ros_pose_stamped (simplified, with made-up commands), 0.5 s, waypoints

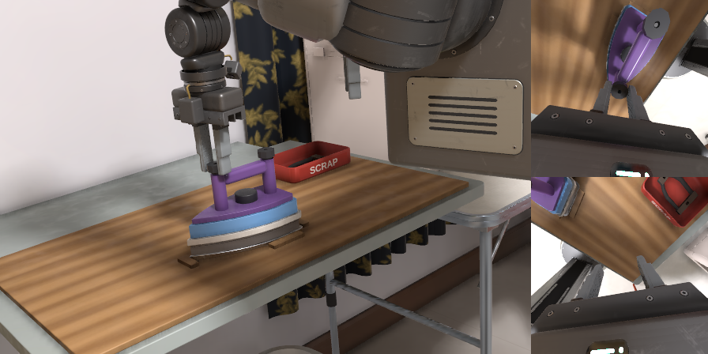R 420 -220 992, 0 0 -100, 60 -80 0, 60. L 496 70 930, 1 0 -100, -100 5 -1, 28. Base. Camera -222 796 1237, 62 -72 -31, -78 -62 -10
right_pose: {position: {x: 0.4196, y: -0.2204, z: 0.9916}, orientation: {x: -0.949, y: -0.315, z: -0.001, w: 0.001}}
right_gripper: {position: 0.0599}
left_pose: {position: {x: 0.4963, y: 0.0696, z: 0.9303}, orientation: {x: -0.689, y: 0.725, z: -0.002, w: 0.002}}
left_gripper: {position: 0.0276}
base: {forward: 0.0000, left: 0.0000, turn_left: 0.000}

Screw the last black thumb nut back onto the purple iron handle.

right_pose: {position: {x: 0.4193, y: -0.2204, z: 0.9918}, orientation: {x: -0.949, y: -0.315, z: -0.001, w: 0.001}}
left_pose: {position: {x: 0.4954, y: 0.0693, z: 0.9301}, orientation: {x: -0.139, y: 0.990, z: 0.001, w: -0.001}}
left_gripper: {position: 0.0000}
base: {forward: 0.0000, left: 0.0000, turn_left: -0.001}
